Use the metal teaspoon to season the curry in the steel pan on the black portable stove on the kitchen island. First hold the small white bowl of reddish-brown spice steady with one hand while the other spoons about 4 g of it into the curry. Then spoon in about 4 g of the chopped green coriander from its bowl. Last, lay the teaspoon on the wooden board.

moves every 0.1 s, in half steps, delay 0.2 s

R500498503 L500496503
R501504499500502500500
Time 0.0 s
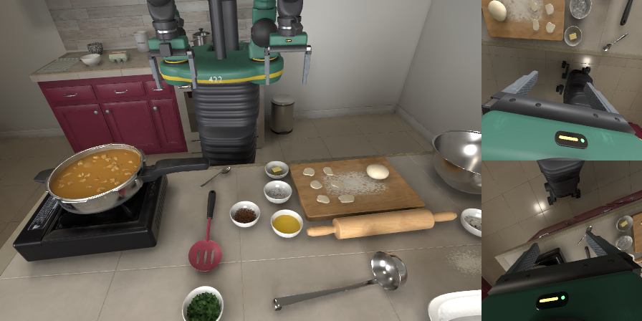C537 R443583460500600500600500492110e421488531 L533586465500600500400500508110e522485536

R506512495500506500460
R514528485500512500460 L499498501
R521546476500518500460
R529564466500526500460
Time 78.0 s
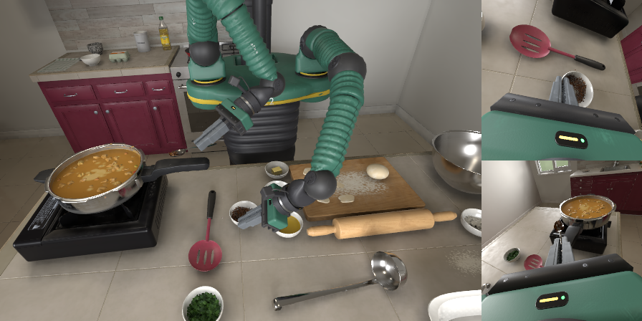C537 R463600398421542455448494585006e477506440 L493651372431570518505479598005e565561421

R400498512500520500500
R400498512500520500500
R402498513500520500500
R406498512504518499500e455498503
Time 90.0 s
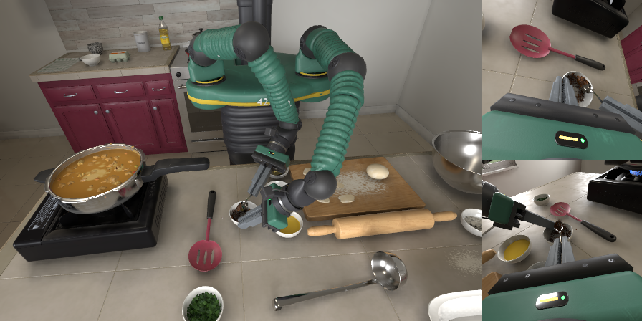C537 R502644395449546427416491553006e504542429 L493651372431570518505479598005e565561421

hold
hold
hold
hold
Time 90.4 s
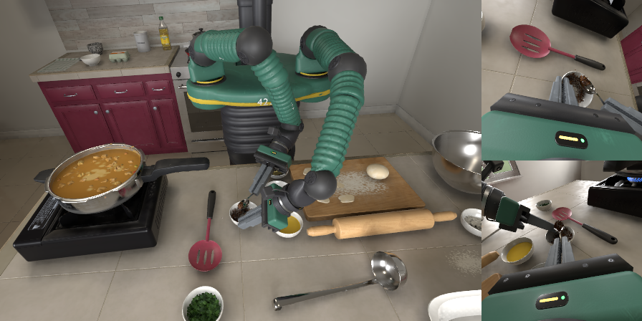C537 R502643394448541425416492554006e506545430 L493651372431570518505479598005e565561421

R497484503500502500500
R494468503500504500500
R489450502500508500500
R484430501499512501500
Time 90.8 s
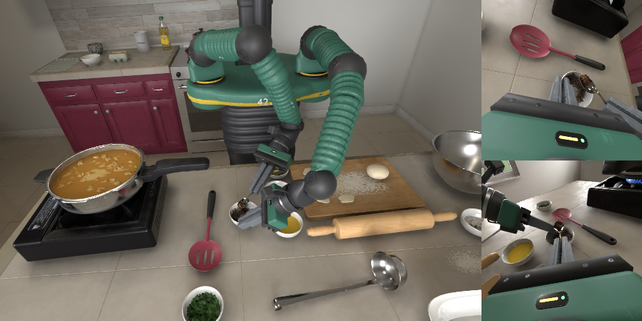C537 R502641394448542426416492554006e506544430 L493651372431570518505479598005e565561421

R483412499499516501500e468436507
R480400499500518500500e463430512
R477396499500520500500e459426518
R476398500499520501500e461432522
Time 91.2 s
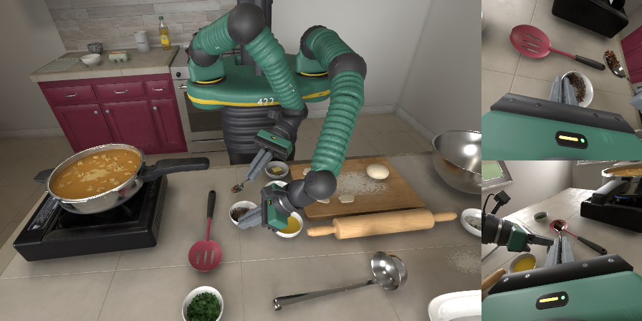C537 R499625394441542431422492562006e501532431 L493651372431570518505479598005e565561421

R464410502499518501500e461442522
R452428503499518501500
R435452505499520501500
R422472509500520500500
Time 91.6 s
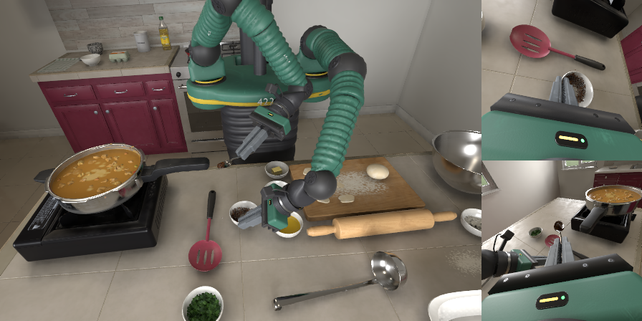C537 R493605394432542439431492572006e492516436 L493651372431570518505479598005e565561421

R409486509500518500500
R400494512499518501500e455484501
R399498513499520501500e455488498
R400498512500520500500e455488501
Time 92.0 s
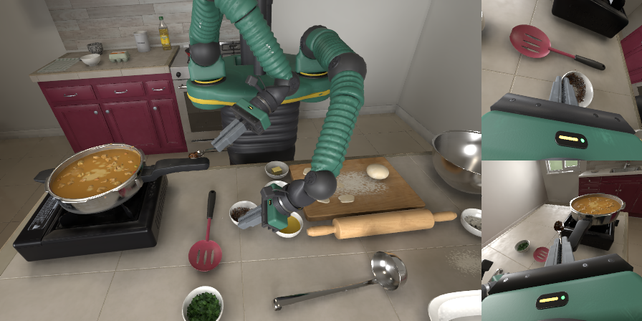C537 R475600395424542449441492581006e483509439 L493651372431570518505479598005e565561421

R400498512500518500500
R400498512500518500500
R400498512500518500500
R399498510500518500500
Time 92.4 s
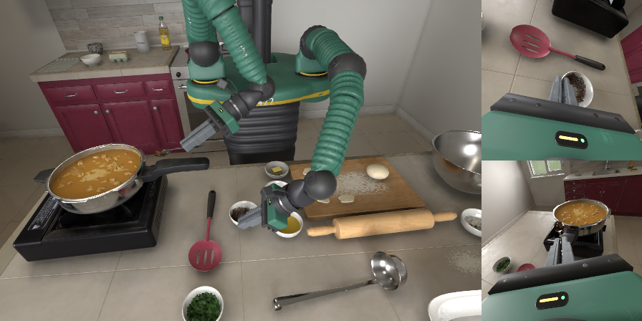C537 R453600397418541460453492588006e473505440 L493651372431570518505479598005e565561421

R399498510500518500500e455496503
R400498512501518501500e453498502
R405496511504516502500e457498503
R415496510510516499500
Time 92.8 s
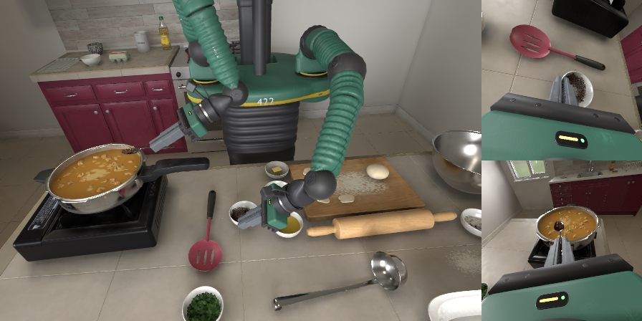C537 R431601399413541472466492594006e464503442 L493651372431570518505479598005e565561421

R432494508523512498500
R450494507538508498500
R473492506555504496500
R491490502568500495500
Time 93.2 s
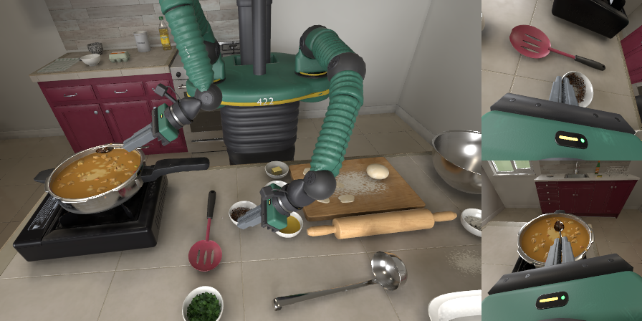C537 R413601401411544487476479595006e456502443 L492651372431570518505479598005e565561421

R499488501574496495500e484528474
R500488500575494494500
R500488500577490495500
R500488500577486495500
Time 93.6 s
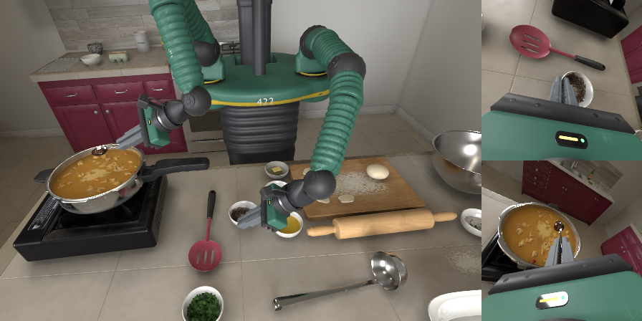C537 R411599401413548511474436572006e452505441 L492651372431570518505479598005e565561421

R499486501575482494500
R499486501573480494500
R499488501565480495500e494532476
R500490500555484496500
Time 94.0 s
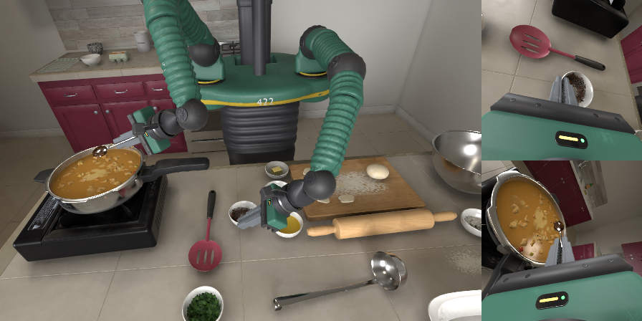C537 R410597400413541528465409524006e451512434 L492651372431570518505479598005e565561421

R499490499540488496500
R500492500524492497500
R501496501511496498500
hold
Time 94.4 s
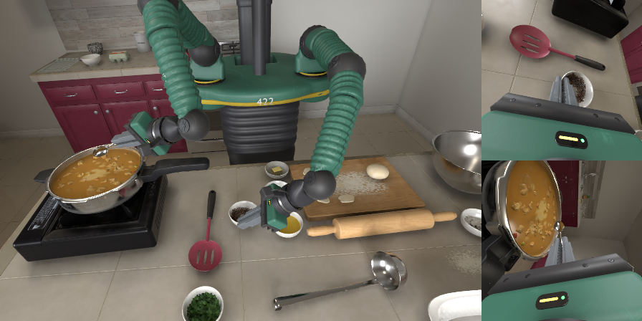C537 R410595400411533532461409486006e451517430 L492651372431570518505479598005e565561421

hold
hold
hold
R503494503
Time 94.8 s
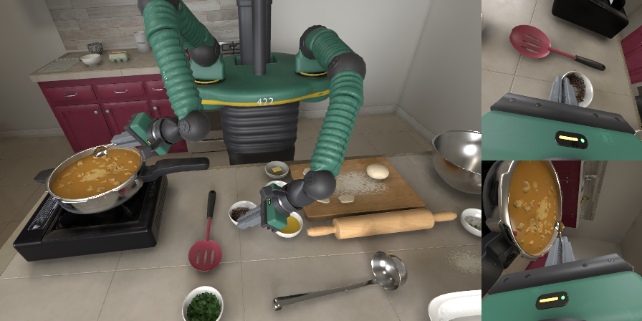C537 R410595400411532532461410482006e451518430 L492651372431570518505479598005e565561421

R504494504
hold
hold
hold
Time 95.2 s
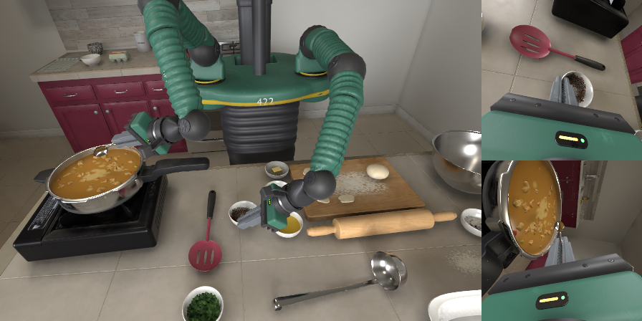C537 R410595400411532532461410482006e451517430 L492651372431570518505479598005e565561421

hold
hold
hold
hold
